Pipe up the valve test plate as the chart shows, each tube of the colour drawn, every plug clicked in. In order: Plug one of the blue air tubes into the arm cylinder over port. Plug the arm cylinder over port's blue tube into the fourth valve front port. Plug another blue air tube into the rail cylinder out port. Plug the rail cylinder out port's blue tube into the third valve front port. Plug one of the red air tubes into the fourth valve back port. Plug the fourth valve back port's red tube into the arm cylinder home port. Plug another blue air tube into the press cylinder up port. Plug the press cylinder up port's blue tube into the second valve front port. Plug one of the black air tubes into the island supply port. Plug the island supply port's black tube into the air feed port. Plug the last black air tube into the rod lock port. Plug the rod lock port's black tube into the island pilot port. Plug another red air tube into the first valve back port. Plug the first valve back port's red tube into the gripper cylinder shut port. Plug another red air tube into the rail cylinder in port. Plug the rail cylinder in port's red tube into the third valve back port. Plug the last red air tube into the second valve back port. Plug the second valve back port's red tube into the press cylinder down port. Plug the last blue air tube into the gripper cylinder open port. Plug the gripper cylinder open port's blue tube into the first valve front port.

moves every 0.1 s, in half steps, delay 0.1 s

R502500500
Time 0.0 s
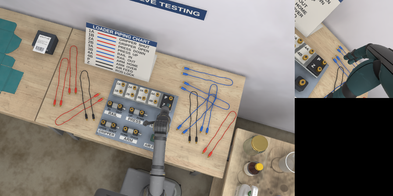C573 R531920350500600500532500595081t513490603i518589604m503590605e519889248

Rm500499500
Ri498500500m500484499
Ri496500500m500463488
Ri496500500m501452468
Ri497500500m502463463
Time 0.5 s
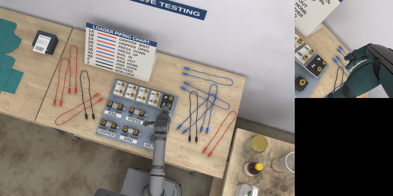C573 R531920350500600500532500595074t513490603i515589604m503563600e519889248

Rm502483472
hold
Rm500498494
Rm500500496
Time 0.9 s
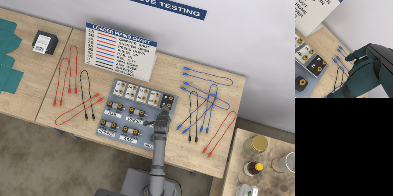C573 R531920350500600500532500595061t513489603i513589604m505537567e519889248

R504504501498500501500
R508518502491496504500
R516546502477492511500m500500499
R524578502462484520500
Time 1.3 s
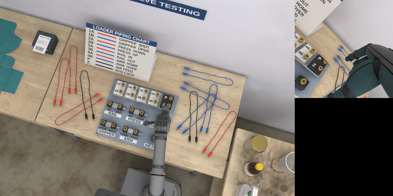C573 R531921350499600498531503595061t513489603i513589604m505537563e519889248

R533608500451476533500
R538626497447466549500
R543630492450458564500e557528612
R546624490462454579500
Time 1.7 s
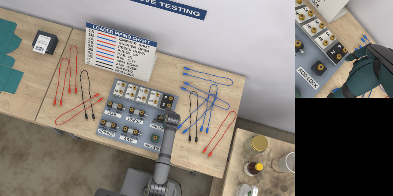C573 R535938349483594471515532594061t513489603i513589604m505537562e522890260

R552610490480452592500
R557592493503456597500
R563574495523464594500e604572574
R565558495537476585500e594570553
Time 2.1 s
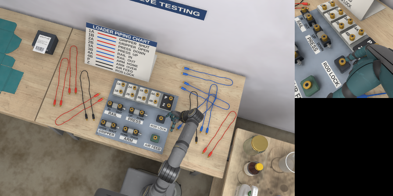C573 R542955347452573452472539588061t513489603i513589604m505537562e535897277

R563542496541486569500e579564538
R552530496537494552500e562552523
R535518498527498531500
R519510498515500516500
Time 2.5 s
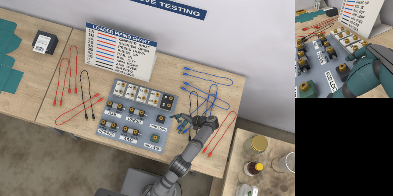C573 R551961347430560461455506589061t513489603i513589604m505537562e549908285

hold
hold
hold
B501499500
B507492502
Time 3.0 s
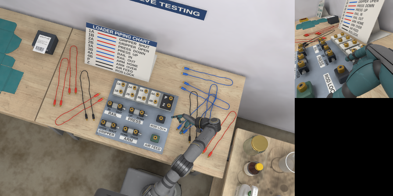C573 R552962347427558464455500590061t513489603i513589604m505537562e552910285

B517481504
B528469507
R508502502 B535462508
B535461508
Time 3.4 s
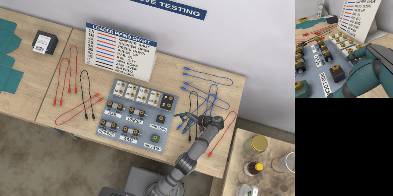C573 R559962350428558463455500589061t513489603i513589604m505537562e559910289

B530466507
B520477505
hold
hold
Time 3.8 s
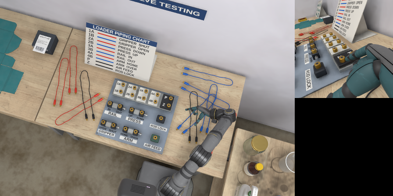C573 R574962359428558461453500588061t513489603i513589604m505537562e575910297

hold
hold
hold
hold
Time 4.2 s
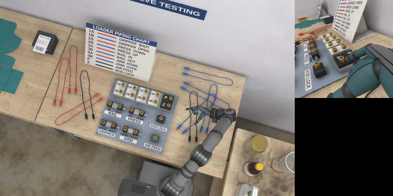C573 R574962358428558461453500588061t513489603i513589604m505537562e575910297

hold
R513514487503490497500t500504501i500497501
R524534475504480493500t500509501i500491501
R532574469506470491500t500511501i500489501
R529604472507466489500t500513500i500488500
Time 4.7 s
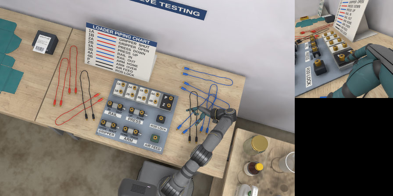C573 R575964357431560459449500586055t513493604i513585605m505537562e576911298

R519608480506474493500t500512500i500488500
R511590490t500512500i500487500
R503554495t500514500i500487500
R502526499500498498500t500512500i500488500
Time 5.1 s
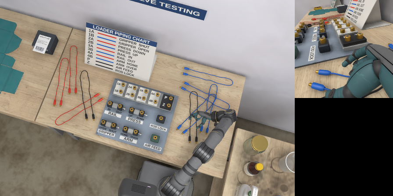C573 R579980353440564451437500578033t513508604i513570605m505537562e580919302

Rt500509500i500488500
Rt500508500i500493500
Rt500508500i500495500
Rt500503500i500497500
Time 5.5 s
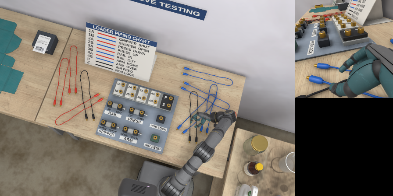C573 R580983353441564451436500577015t513519605i513557605m505537562e581921303

Rt500502500i500499500
R498500500t501510497i501488497m500500499
R493504494t500503499i500497499m499500500
R486512490t500510497i501491497m500500498
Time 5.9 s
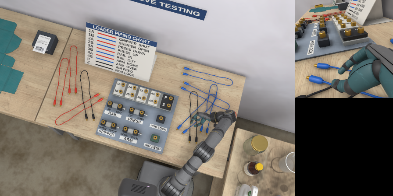C573 R579983353441564451436500577002t513528604i514549604m505537562e581920303

R477518484500500502500t499497501i499505501m500500501
R472526479
R472530479m500500501
R474534479
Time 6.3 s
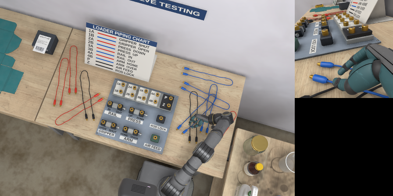C573 R576986350441564451436500577003t513528604i513551605m505537563e580919302

R481530485
R486524488
R493514494
hold
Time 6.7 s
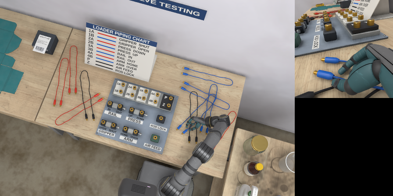C573 R573991348441564451436500577005t514527604i513552605m505537563e579918302

hold
Rt498503501i500497501
hold
Rt498503500i501496500
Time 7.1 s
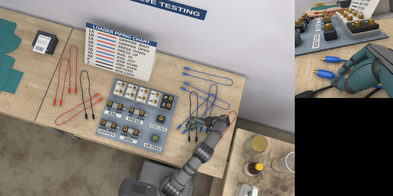C573 R573991348441564451436500577003t515528605i513551606m505537562e579918302

Rt498506500i501493500
Ri501494500
Rt497501499i501494499
Rt497500499i501493498
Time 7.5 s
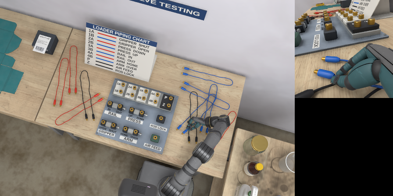C573 R573991348441564451436500577000t516530605i514546606m505537562e579918302

Rt497506498
Rt497511497i501492497m500500498
Rt498514496i502490496m500500497
hold
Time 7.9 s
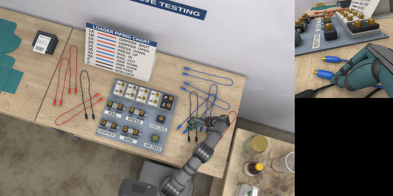C573 R573991348441564451436500577000t516530605i514543606m505537561e579918302

Rm500500497
Rt497513496i501489496
R498500500m500500497
R498482500
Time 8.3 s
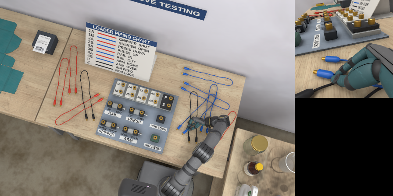C573 R573991348441564451436500577000t517531605i515544606m505537558e579918302

R498458500m500500497
R500424500500502502500
R502394500m500500498
R502372500500508502500m500500498
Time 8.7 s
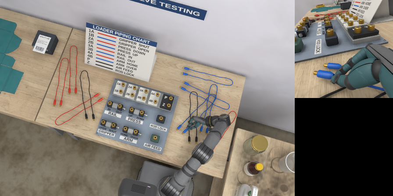C573 R572986348441564451436500577000t517531605i515544606m505537555e578915301

R502360499500514502500
R503352497497524503500m500501498
R503350497496532507500
R503350497493542511500
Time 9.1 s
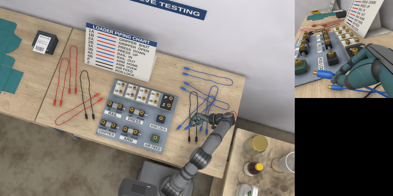C573 R573962348436563456443500582000t517531605i515544606m505537553e574906294

R503352495492550515500
R505352495493556519500
R507352496492558523500
R509354496493558527500
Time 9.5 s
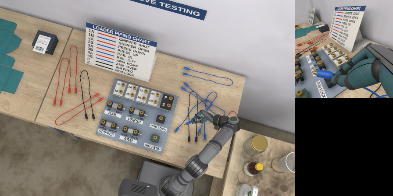C573 R573938348422556474468500595000t517531605i515544606m505538552e567897283

R511354498495556532500
R516356502497554536500
R523358508499550539500
R530360513502546542500
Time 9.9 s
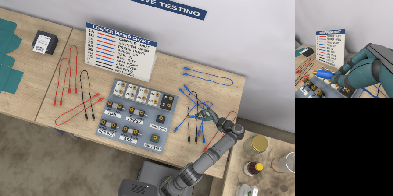C573 R574914348409541499499500600000t517531605i515544606m505538552e559892274

R537362519506542545500
R541364524509540547500
R544366529511536550500
R544368533514534553500
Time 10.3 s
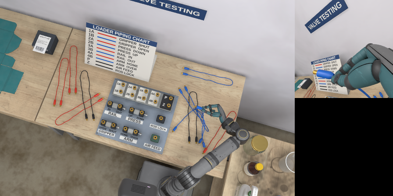C573 R579894351404521519520500598000t517531605i515544606m505538552e557891270

R543370535516530553500
R543370537522528555500
R540370538523526557500
R536370539527524560500
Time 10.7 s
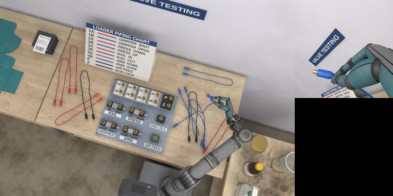C573 R587869358408488538538500592000t516531605i515544606m505538552e557891270

R531368540529520560500
R528368539531518561500
R524366539533516559500
R514364526532512555500
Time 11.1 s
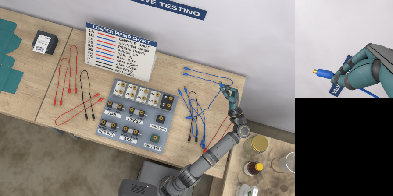C573 R592849364420458543547500588000t516531605i515544606m505538552e558891272

R503364513530510548500
R496368501520506536500
R491376494
R494394492
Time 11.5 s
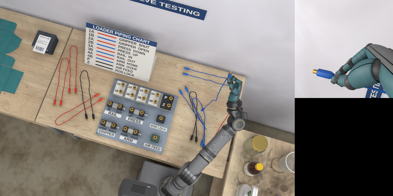C573 R594827367438431538552500585000t516531605i515544606m505538552e558892275

R497418495
R500448498
hold
hold
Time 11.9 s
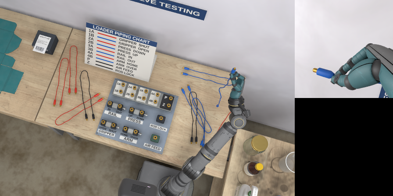C573 R593811366441429537553501585000t516531605i515544606m505538552e563895281

hold
hold
R500500500502500500500
hold
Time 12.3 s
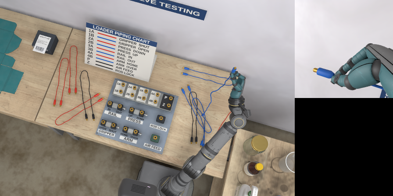C573 R593811366441428537553500585000t516531605i515544606m505538552e564896282

hold
hold
hold
hold
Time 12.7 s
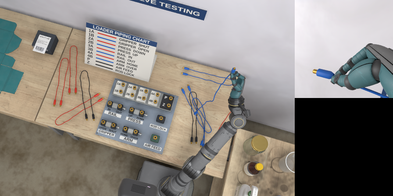C573 R593811365441428537553500585000t516531605i515544606m505538552e564895282

hold
hold
hold
hold
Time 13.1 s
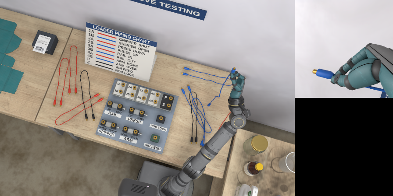C573 R593811366441428537553500585000t516531605i515544606m505538552e564895282

hold
hold
hold
hold
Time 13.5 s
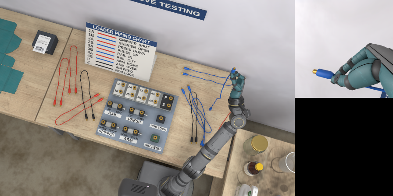C573 R593811366441428537553500585000t516531605i515544606m505538552e564895282

hold
hold
hold
hold
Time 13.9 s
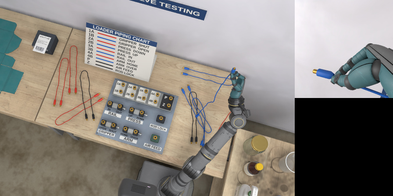C573 R593811366441428537553500585000t516531605i515544606m505538552e564895282

hold
hold
hold
hold
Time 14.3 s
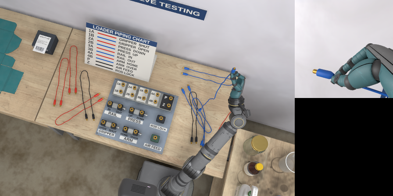C573 R593811366441428537553500585000t516531605i515544606m505538552e564895282

hold
hold
hold
hold
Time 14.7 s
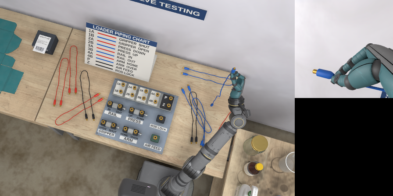C573 R593811366441428537553500585000t516531605i515544606m505538552e564895282

hold
hold
hold
hold
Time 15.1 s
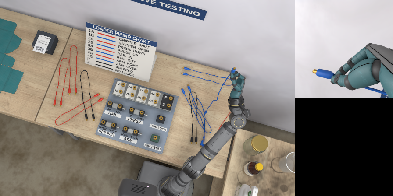C573 R593811366441428537553500585000t516531605i515544606m505538552e564895282

hold
hold
hold
hold
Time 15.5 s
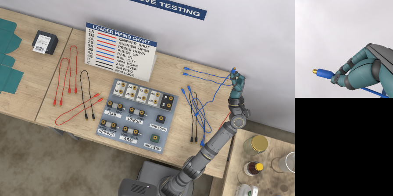C573 R593811366441428537553500585000t516531605i515544606m505538552e564895282

hold
hold
hold
hold
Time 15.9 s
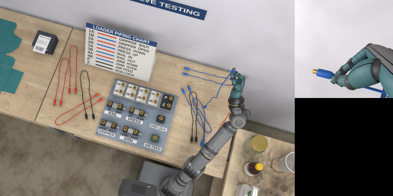C573 R593811366441428537553500585000t516531605i515544606m505538552e564895282

hold
hold
hold
hold
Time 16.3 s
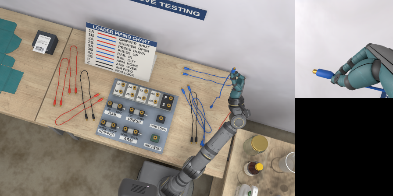C573 R593811366441428537553500585000t516531605i515544606m505538552e564895282

hold
hold
hold
hold
